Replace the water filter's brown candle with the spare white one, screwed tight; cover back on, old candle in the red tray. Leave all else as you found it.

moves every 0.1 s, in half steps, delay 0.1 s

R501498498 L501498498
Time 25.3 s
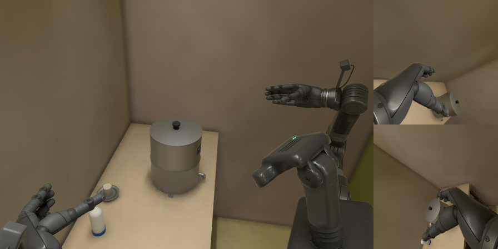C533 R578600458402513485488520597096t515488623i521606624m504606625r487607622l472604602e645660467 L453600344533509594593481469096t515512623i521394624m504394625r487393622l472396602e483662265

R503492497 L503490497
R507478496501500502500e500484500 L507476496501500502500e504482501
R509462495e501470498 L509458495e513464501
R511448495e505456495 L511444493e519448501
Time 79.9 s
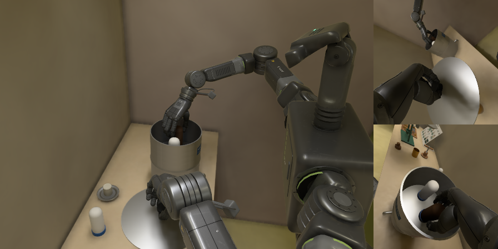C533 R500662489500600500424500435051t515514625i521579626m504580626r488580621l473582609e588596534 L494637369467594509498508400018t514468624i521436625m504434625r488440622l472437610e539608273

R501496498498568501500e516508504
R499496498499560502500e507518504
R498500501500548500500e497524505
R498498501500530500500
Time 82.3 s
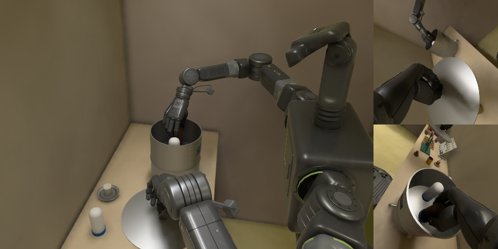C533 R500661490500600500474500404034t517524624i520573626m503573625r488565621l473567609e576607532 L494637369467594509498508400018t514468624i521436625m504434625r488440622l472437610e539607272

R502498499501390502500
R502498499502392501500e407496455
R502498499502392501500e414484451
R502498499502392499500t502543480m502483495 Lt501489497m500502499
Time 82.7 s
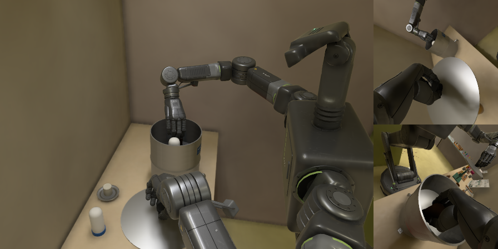C533 R500661490499600499546500411034t517524624i520572626m503573625r488565621l473567609e558606523 L493637369467594509498508400018t514468624i521436625m504434625r488440622l472437610e539607272

R502498499502392499500e433488450
R501498498502392501500e444476453
R501498498502394501500e455462456
R501496498502396501500e465458462
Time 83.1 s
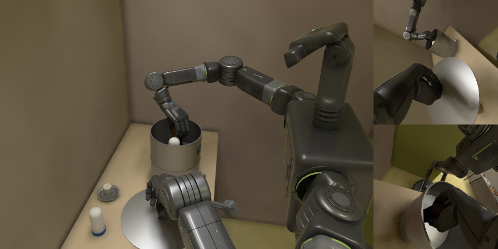C533 R500661490499600499594500466034t517523624i521572626m504572626r488565621l473567609e547602514 L493637369467594509498508400018t513468624i521436625m504434625r488440622l472437610e539607272

R502492499502412499500
R502486499502436501500e489468482
R504484499502464501500t500544480m501485495e495474489
Re498482494
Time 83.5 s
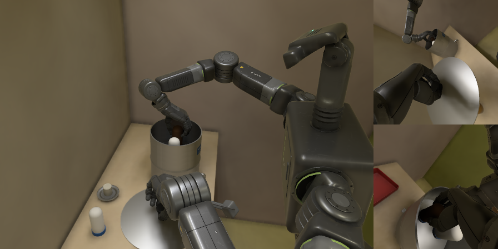C533 R499661490500600499598500520034t517523624i521572626m504572626r488565621l473567609e544596510 L493637369467594509498508400018t513468624i521436625m504434625r488440622l472437610e539607272

hold
hold
hold
R504492499t499529491i500483496m501490497
R504498499t500505499i500497499m500498499
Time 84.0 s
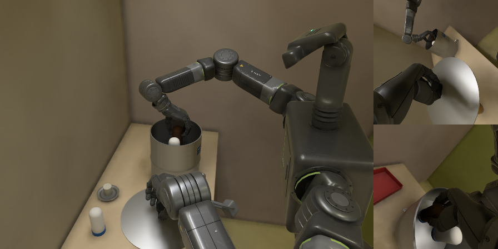C533 R499661490500600499597500522034t517523624i521572626m504572626r488565621l473567609e544596510 L493637369467594509498508400018t513468624i521436625m504434625r488440622l472437610e539607272

Rt500499500i500501500m500501500r500501500l500501500
R504498501t500499500i499502500m500502500r500502500l500502500
R502500501502506501500t499500499i499502500m500503500r500503500l500503500
R503500503502512501500t499500499i500503500m500503500r500503500l500503500
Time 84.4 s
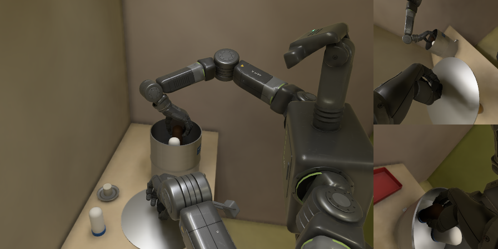C533 R500661490500600499597500522040t518519625i521574626m504574626r488566621l473568609e544597510 L494637369467594509498509400018t513468624i521436625m504434625r488440622l472437610e539607272

R503498503501526502500t498494499i500507500m500506500r500510500l500510500
R503498503500540500500t498491500i500508500m500507500r500512500l500511500
R502498501500570500500t498494500i500504500m500503499l500509500e511506511
R504500501500596500500t499499500i500499499
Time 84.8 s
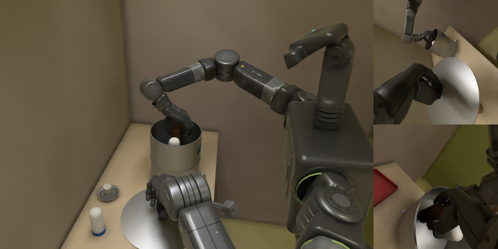C533 R500661490500600500600500500054t516512624i521581626m504581626r488577621l473579609e545598512 L494637369467594509498509400018t513468624i521436625m504434625r488440622l472437610e539607272

R504498501500612500500t500502500e539510537
R506500500498616501500i500499500
R504496501498618501500t500502500e570502553
R504496499498618501500
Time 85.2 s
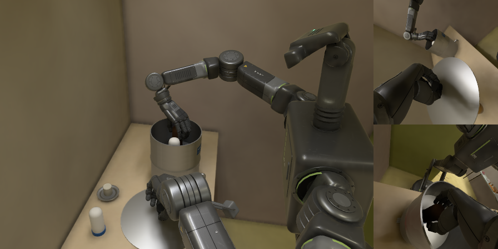C533 R500661490500600500572500430052t515513624i521580625m504580625r488580621l473582610e555600520 L493637369467594509498509400018t513468624i521436625m504434625r488440622l472437610e539607272

R503496497500616500500e586496551
R503498497500614500500
R503498497501616502500e601494543
R501498498501614502500
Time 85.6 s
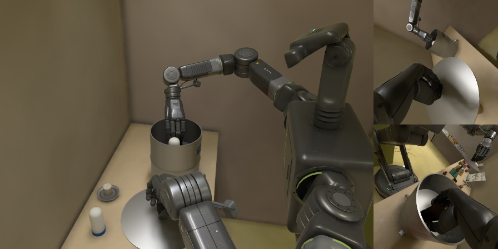C533 R500661490501600500499500400051t515514624i521580625m504580625r488580621l473582610e573599530 L494637369467594509498509400018t513468624i521436625m504434625r488440622l472437610e539607272

R501496498499604502500
R501498498499594502500e566492515 Le499500498
R501498498501586502500
R501498496500578500500
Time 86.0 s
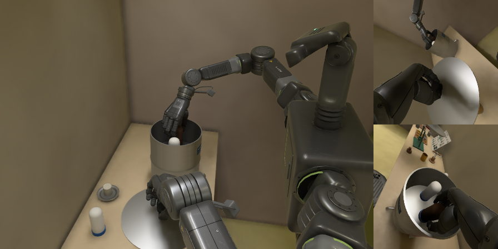C533 R500661490500600500434500425051t515514624i521580625m504580625r488580621l473582610e587597534 L494637369467594509498508400018t513468624i521436625m504434625r488440622l472437610e539607272

R501496496498572501500
R501496498498568501500e513506503
R499496498500560500500e505520505
R498498501500548500500
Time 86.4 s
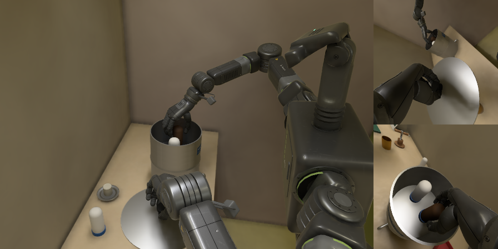C533 R500661489500600500406499465051t515514624i521580625m504580625r488580621l473582610e590598534 L494637369467594509498509400018t513468624i521436625m504434625r488440622l472437610e539607272

R498498501500528500500
R500498500500512500500
hold
hold
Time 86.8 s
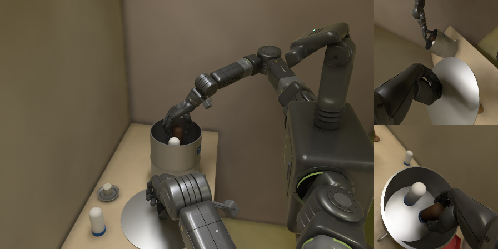C533 R500661489500600500402500482051t515514624i521580625m504580625r488580621l473582610e590598534 L494637369467594509498508400018t513468624i521436625m504434625r488440622l472437610e539607272

hold
R500498500500508500500t500505500i500495500m500495500r500495500l499497500
R500498500500516500500
R502498499500516500500t500505500i500495500m500495500r500495500l500497500
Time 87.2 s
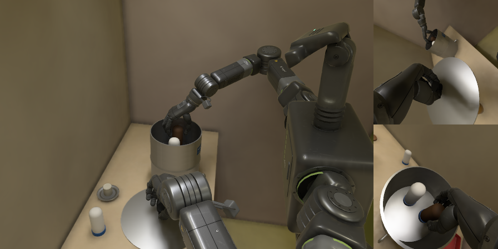C533 R500661489500600500401500487044t515517624i521576625m504576625r488576621l472579610e589598534 L494637369467594509498508400018t513468624i521436625m504434625r488440622l472437610e539607272

R502498499501510502500t500504500i500495500m500495500r500495500l500496500
R502498499500502500500t500503500i500495500m500495500r500495500
R502498499500494500500t500499500i500501500m500501500r500495500l500496500
R502498501500480500500t501516497i500491498m501496499l500494500
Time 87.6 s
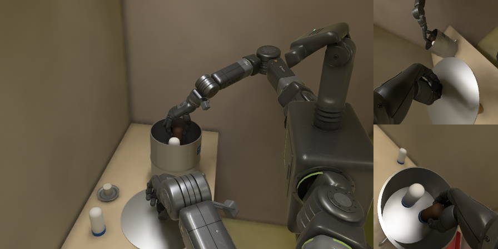C533 R500661489500600500401500490039t515519624i521573626m504574626r488570621l472575610e589598534 L493637369467594509498508400018t513468624i521436625m504434625r488440622l472437610e539607272

R504498501500464500500t503533490i500482495m501491497
R504498501500446500500t504544481i499475492m501486495
R502498501500432500500t504542482i499475492e501516504
R502498501501424502500t504542481i499472491m500483495r500498500l500498500e490526503 Le502502499
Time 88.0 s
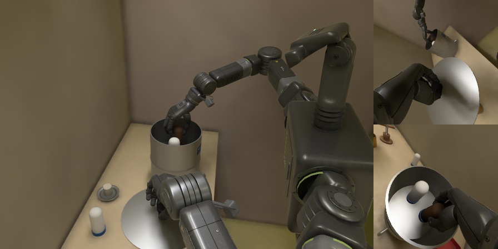C533 R500661489500600500409500458034t517524624i521573625m504574625r488568621l473570610e590600535 L494637369467594509498508400018t513468624i521436625m504434625r488440622l472437610e539607272

R502498501501418502500e477538500 Le502500499
R502498501500412500500t503542481
R502498501500404500500
R502498499500396500500 Lt503489497
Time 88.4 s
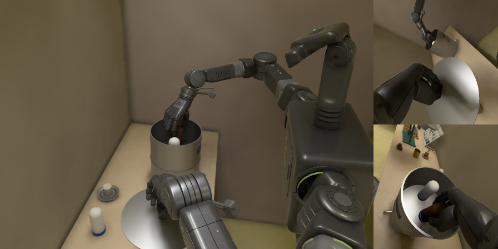C533 R501661490500600500449500414034t517524624i522573625m503574626r488566621l473568610e583606534 L494637369467594509498508400018t513468624i521436625m504434625r488440622l472437610e539607272

R502498499501394502500
R500498500501392502500
R502498499501392502500e407500461
R502498499502392499500
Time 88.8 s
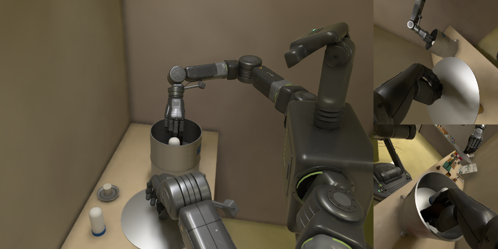C533 R500661490499600499521499402034t516524624i522572625m503573626r488566621l473568610e566607528 L493637369467594509498508400018t514468624i521436625m504434625r488440622l472437610e539607273

R502498499502394499500e414488451
R502498499502392499500
R502498499502392501500e435486451
R501498498502392501500e441478452
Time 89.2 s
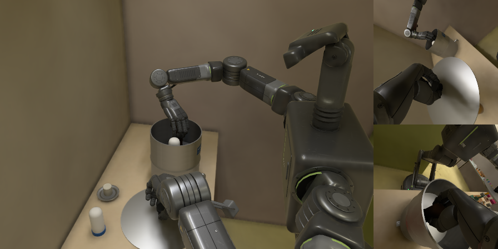C533 R500661491499600499581500441034t516524624i522572625m503573626r488566621l473568610e551606519 L493637369467594509498508400018t514468624i521436625m504434625r488440622l472437610e539607272

R501498498504390501500e452458453
R502496499504394501500e462458460
R502492499502412499500
R502486499502438499500e489470482
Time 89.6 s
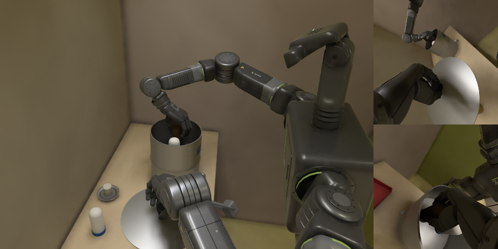C533 R499661490500600499600500508034t518523624i522572625m503572626r488566621l473568610e544599511 L493637369467594509498508400018t514468624i521436625m504434625r488440622l472437610e539607272

R504484501502466501500t500543480i498474491e497472490
R504484501502484501500e498478492
hold
hold
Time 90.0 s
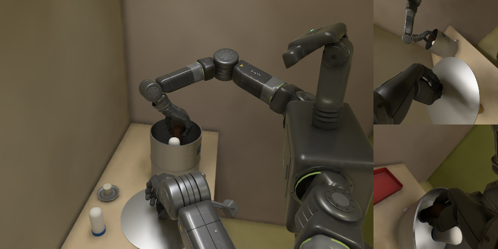C533 R499661490500600499597500523034t518523624i520572625m503572626r488566621l473568610e544596510 L493637369467594509498508400018t514468624i521436625m504434625r488440622l472437610e539607272

hold
R506492498t499528491i500483496m502490497
R506498498t500505499i500497499m500498499 Lt501489497
Rt500499500i500501500m500501500r500501500l500501500
R504498501t499499500i500502500m499502500r500502500l500502500
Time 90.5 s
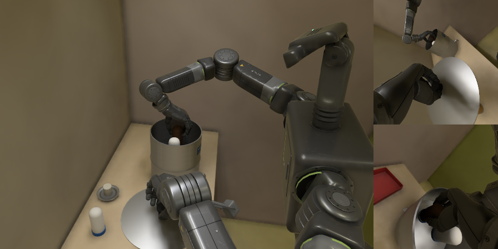C533 R499661490500600499597500523038t519520625i520573625m503573626r488567621l473569610e544596510 L494637369467594509498509400018t514468624i521436625m504434625r488440622l472437610e539607272

R502498501502506501500i499502500m500503500r500503500l500503500
R502500501502514501500t499500499i500503500m500503500r500503500l500503500
R502500501501526502500t498493499i500507500m500507500r500509500l500510500
R503498503500540500500t497491499i501507500m501507500r500511500l500511500
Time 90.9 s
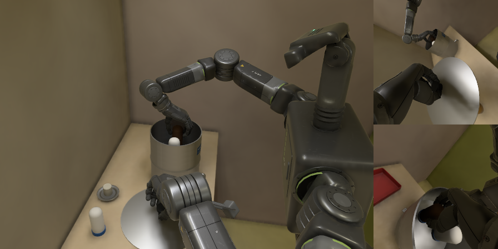C533 R500661490500600500599500514045t518517624i520577625m503577626r488572621l473574610e544597511 L493637369467594509498509400018t513468624i521436625m504434625r488440622l472437610e539607272

R503498503500570500500t497494500i501504500m501503500e512508513
R504498501500598500500t498499501i501500500
R504498501500612500500t499502501m500498500e539510537
R504498501500616500500
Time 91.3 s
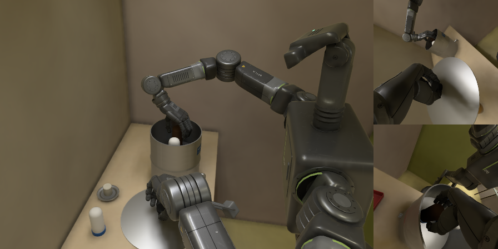C533 R500661490500600500589500455053t515512625i521581625m504580626r488580621l473582610e548599515 L493637369467594509498509400018t513468624i521436625m504434625r488440622l472437610e539607272

R504498501500614500500t500502500i500499500e567500550
R506498500499616502500
R504496499499618502500
R503498497498616501500e594500549
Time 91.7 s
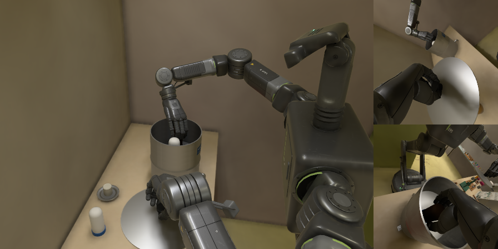C533 R500661490500600500529500404051t515514625i521580625m503579626r488580621l473582610e563600526 L494637369467594509498509400018t513468624i521436625m504434625r488440622l472437610e539607272

R501498498500616500500
R501498498501614502500
R501496496499604502500e585492525 Le498500501
R501496496499594502500
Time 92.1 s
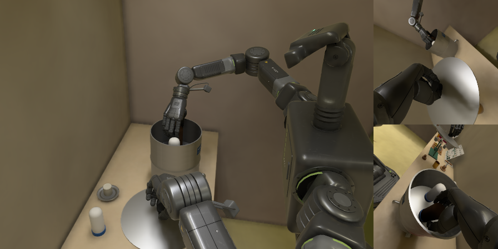C533 R500661490500600500452500412051t515514625i521580625m503579626r488580621l473582610e582599533 L494637369467594509498508400018t513468624i521436625m504434625r488440622l472437610e539607272

R501498498500584500500
R501498498500578500500
R501498498500574500500
R501496496500568500500e516502504
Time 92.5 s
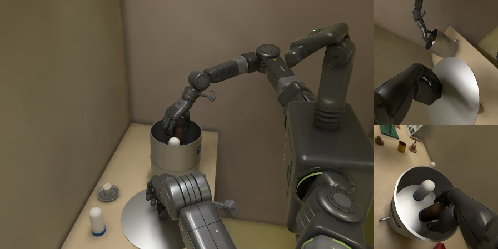C533 R500661489500600500413500450051t515514625i521580625m503579626r488580621l473582610e589596534 L494637369467594509498508400018t513468624i521436625m504434625r488440622l472437610e539607272

R499496498499560502500e507518504
R500498500499548502500
R500498500500528500500e497516503
R500498500500512500500
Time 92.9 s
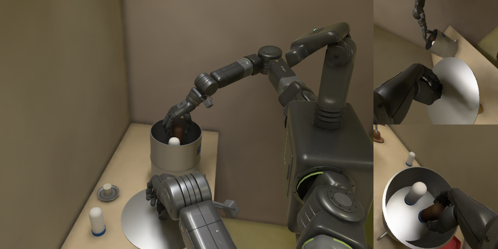C533 R500661489499600500402499481051t515514625i521580625m503579626r488580621l473582610e590599534 L494637369467594509498508400018t513468624i521436625m504434625r488440622l472437610e539607272

hold
hold
hold
R502498499500508500500t500505500i500495500m501494500r500495500l500497500
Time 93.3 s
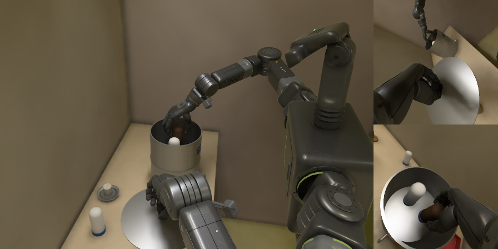C533 R500661489499600499402499482051t515514625i521580625m503579626r488580621l473582610e590600535 L494637369467594509498508400018t513468624i521436625m504434625r488440622l472437610e539607272

R500498500500516500500
R500498500500516500500t500505500i500495500m500494500r500495500l500497500
R502498499500510500500t500504500i500495500m500494500r500495500l500497500
R502498499500502500500t500504500i500495500m500499499r500495500l500497500
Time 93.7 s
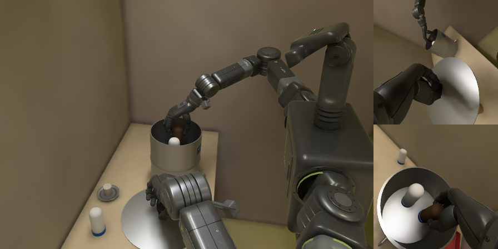C533 R500661489499600499400499492040t515519625i521574626m504573626r488574621l473578610e590600534 L493637369467594509498508400018t513468624i521436625m504434625r488440622l472437610e539607272

R502500499500494500500t500501500i500499500m500498499r500494500l500495500
R504500499502480499500t501518496i500491498m500493498l500492500
R504498499500464500500t503532490i499484496m500489497
R504498501500446500500t502532489i499482495
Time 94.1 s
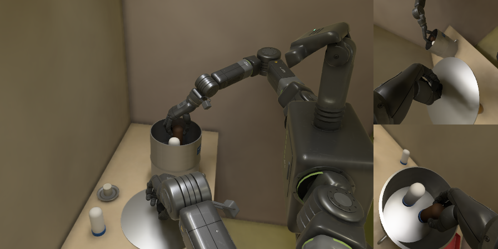C533 R500661489500600500402500479036t516522624i521573625m503573626r488568621l473570610e590600535 L494637369467594509498508400018t513468624i521436625m504434625r488440622l472437610e539607272

R502498501500432500500t502532489i499481495m501486496r500498500l500497500
R502498499500424500500t502532489i500480495r500497500
R502496499500418500500e475530499 Le502500499
R502498501500412500500t502537485i499477493m501484495
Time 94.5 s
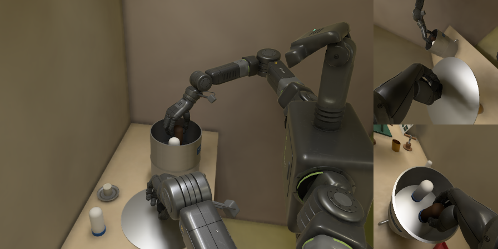C533 R500661489500600500425500434035t516523624i521572625m504573626r488565621l473568610e588603535 L494637369467594509498509400018t513468624i521436625m504434625r488440622l472437610e539607272

R502498501500406500500t503542482i499475492m501483495
R502498501501396502500t504543480i499474491m501482494
R502498499501394502500
R502496499501392502500
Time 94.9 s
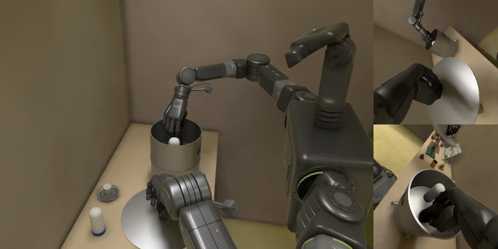C533 R500661490499600500483500401034t516524624i522572625m504573626r488565621l473568610e575607532 L493637369467594509498508400018t513468624i521436625m504434625r488440622l472437610e539607272

R500496500502392499500e406496459
R501498502502392499500
R501498502502394499500e416486450
R502496501501394502500
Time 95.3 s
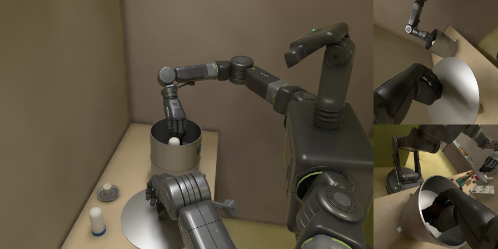C533 R500661490500600499554500416034t516524624i522572625m504573626r488565621l473568610e558607523 L493637369467594509498508400018t513468624i521436625m504434625r488440622l472437610e539607272

R500496500502392501500e435488451
R500498500502392501500e444476453
R500498500504392499500e452458453
R501496502504396499500e469452461
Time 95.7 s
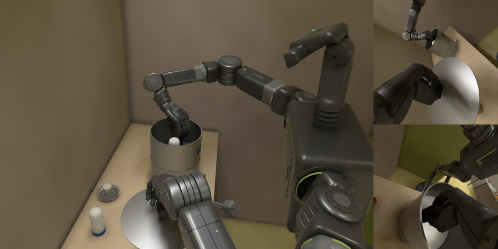C533 R500661490499600499597500475034t516524624i522572625m504573626r488565621l473567610e546602514 L493637369467594509498508400018t513468624i521436625m504434625r488440622l472437610e539607272

R501492502502412499500
R503486503502438501500e490472484
R503486503501466502500e498476492
Re499486496
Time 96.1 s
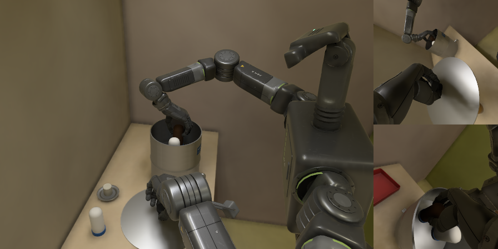C533 R500659490499600499598501522034t516524624i522573625m504574626r488565621l473567610e544596510 L494637369467594509498509400018t513468624i521436625m504434625r488440622l472437610e539607272

Rt503540482
Rt503540483i498474492
Rt503542481i498473491
R502494499
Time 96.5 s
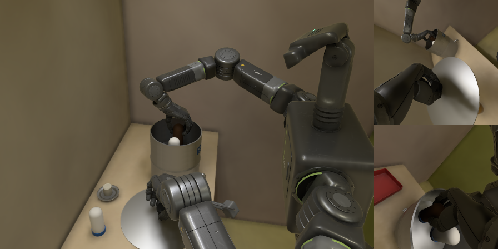C533 R499659490499600499597501523034t516524624i520573625m504573626r488565621l473567610e544595510 L493637369467594509498508400018t513468624i521436625m504434625r488440622l472437610e539607272

R502488499
R502484499
R502482501
R502484501500506500500
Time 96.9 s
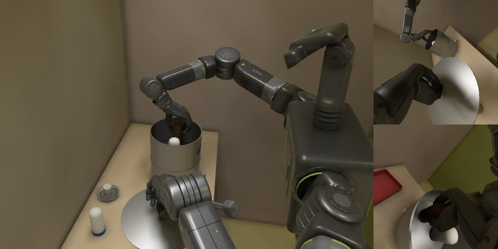C533 R499657490499600499597501523034t515524624i520573625m503573626r488565621l473567610e544595510 L493637369467594509498509400018t513468624i521436625m504434625r488440622l472437610e539607272

R502488501500522500500
R502494501500544500500
R504498501500572500500e509508512
R504498501500590500500
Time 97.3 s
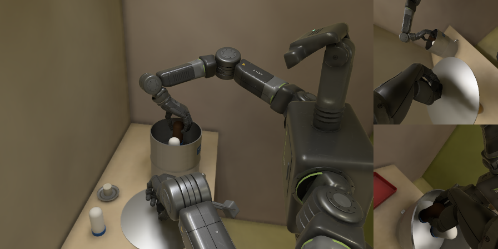C533 R500656490499600500600501495034t515524624i520573625m503574626r488565621l473567610e545596512 L493637369467594509498509400018t513468624i521436625m504434625r488440622l472437610e539607272

R504498501500602500500e533506530
R506498500498602501500
R506496500498602501500e553502544
R504496499498600501500
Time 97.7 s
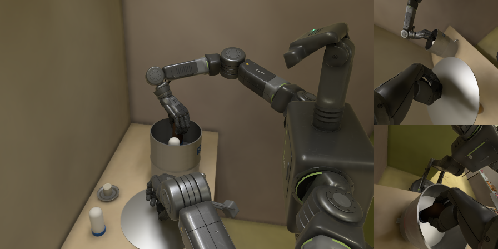C533 R500656490499600500572500430034t515524624i520573625m503574626r488565621l473567610e553597519 L493637369467594509498509400018t513468624i521436625m504434625r488440622l472437610e539607272

R504496499500602500500
R503496497498602501500e581500546
R503496497498602501500
R503496497498602501500
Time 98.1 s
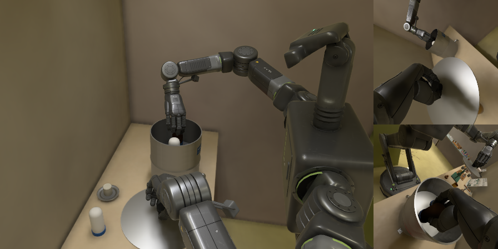C533 R500656490500600500510500400034t515524624i520573625m503574626r488565621l473567610e569597528 L493637369467594509498509400018t513468624i521436625m504434625r488440622l472437610e539607272

R501498498500604500500e587498532 Le498500501
R501496498501594502500
R501496496499572502500
R501492496498548501500
